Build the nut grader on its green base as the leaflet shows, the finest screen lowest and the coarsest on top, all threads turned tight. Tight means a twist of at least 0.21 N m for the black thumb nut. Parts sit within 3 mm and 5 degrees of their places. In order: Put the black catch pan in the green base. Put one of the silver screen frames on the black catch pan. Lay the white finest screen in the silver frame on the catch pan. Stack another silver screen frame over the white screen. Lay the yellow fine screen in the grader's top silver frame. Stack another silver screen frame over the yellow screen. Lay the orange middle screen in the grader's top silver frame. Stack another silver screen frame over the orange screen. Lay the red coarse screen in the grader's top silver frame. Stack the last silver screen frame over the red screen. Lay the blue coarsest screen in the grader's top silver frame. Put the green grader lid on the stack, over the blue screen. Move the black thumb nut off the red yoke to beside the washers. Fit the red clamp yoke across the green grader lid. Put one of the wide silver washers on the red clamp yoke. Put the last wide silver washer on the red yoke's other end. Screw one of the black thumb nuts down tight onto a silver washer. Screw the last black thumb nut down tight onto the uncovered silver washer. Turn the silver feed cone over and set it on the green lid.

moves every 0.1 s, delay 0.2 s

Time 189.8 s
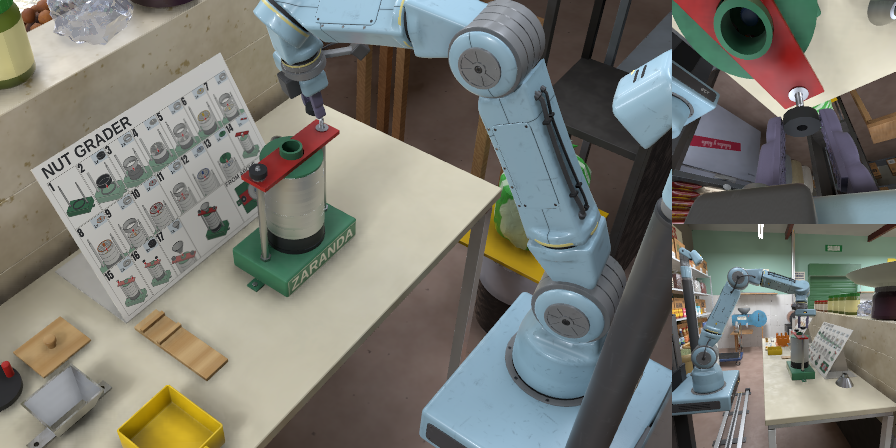C544 R490702523521597512449500586029e548639473

R500501500
R501502501
R503503502
R504503502
R504504502
R503504503
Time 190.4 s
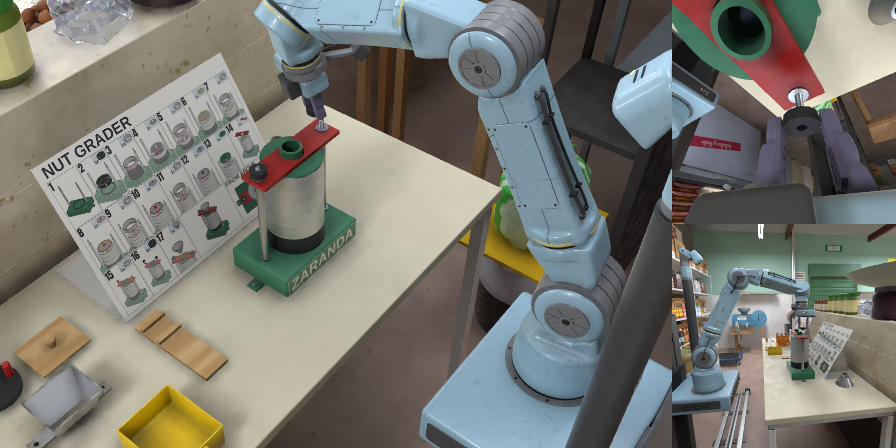C544 R491703524521597512449500586029e548638473

R503503503
R504503503
R503504502
R501505501
R500506500
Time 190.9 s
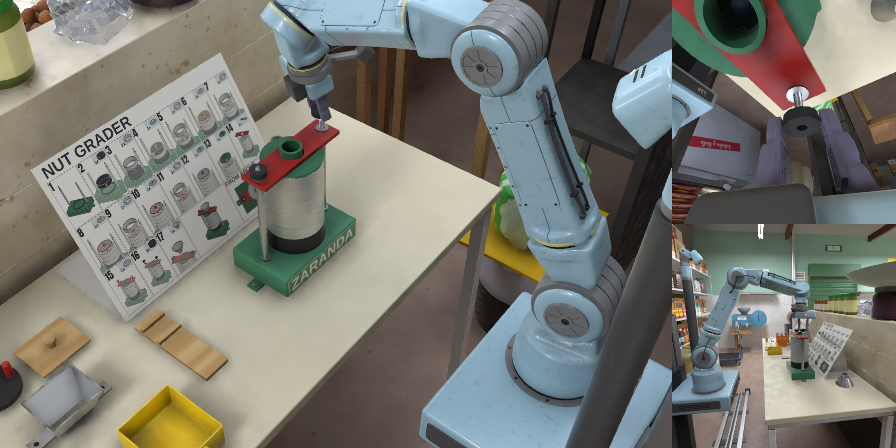C544 R493705525521597512449500586029e549638473

R500506500
R500505500
R500505500
R500506500
R500506500
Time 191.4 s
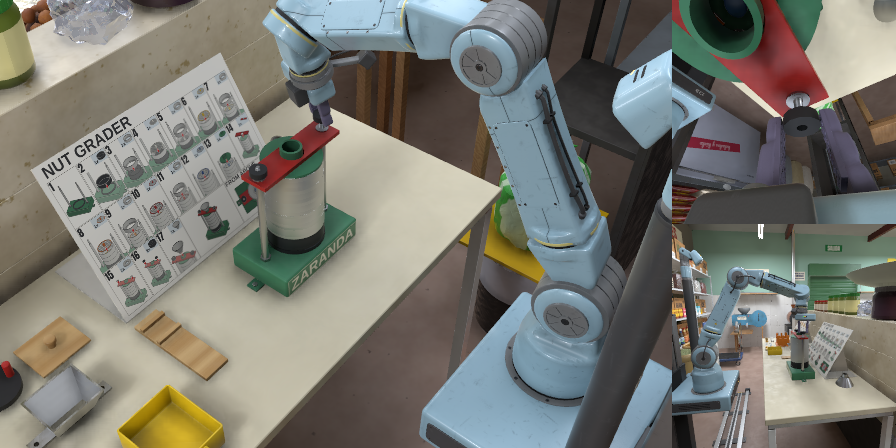C544 R493708525521597512449500586029e548639474

R500504500
hold
hold
R499502499500513500500
R497502498500528500500
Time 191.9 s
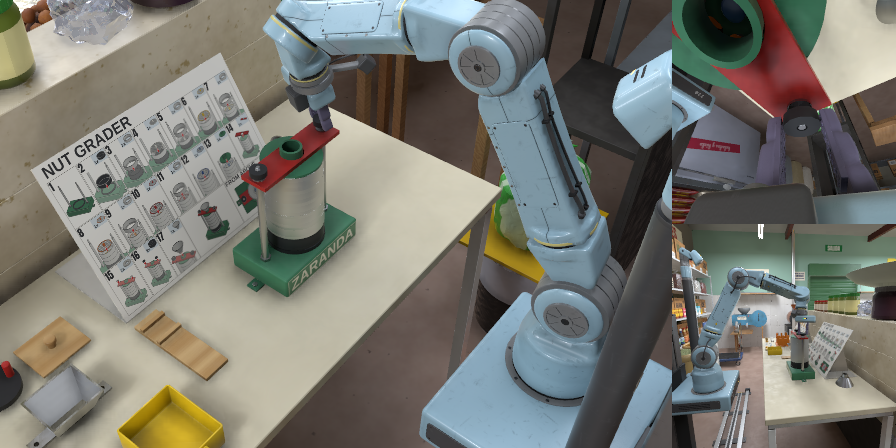C544 R493709525521597512449500586029e548639474

R495502498500541500500
R494502499500551500500
R493502500500557500500
R493502501499557500500
R493501502499557500500
